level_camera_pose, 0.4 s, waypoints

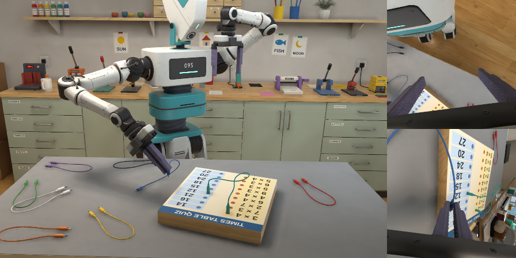R -96 542 1213, 67 69 -27, 62 -72 -31, 10. L 156 247 1650, 0 100 0, 85 0 53, 128. Base. Camera 660, 0 30 95, 100 -1 0
R476636553567569473562428469010 L539562663500600500585500553128 B500500500

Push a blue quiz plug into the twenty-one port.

R485632545571565472533435432000 L539562662
